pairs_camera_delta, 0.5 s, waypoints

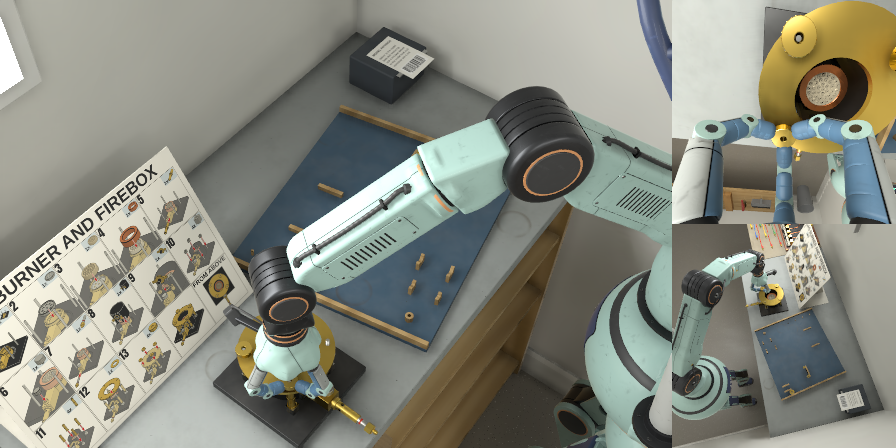R -66 233 1261, 0 63 78, 87 -38 31, 19, tips 0 -19 132, 15 9 132, -14 9 132. Base. Camera 1229, 0 -62 -78

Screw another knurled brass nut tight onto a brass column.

position x=+0 y=+1 z=+0 rotation rx=+0.0 ry=-2.0 rz=-2.5 grip=+7 thumb thumb_x=+0 thumb_y=-3 thumb_z=+0 index index_x=+3 index_y=+2 index_z=+0 middle middle_x=-3 middle_y=+2 middle_z=+0
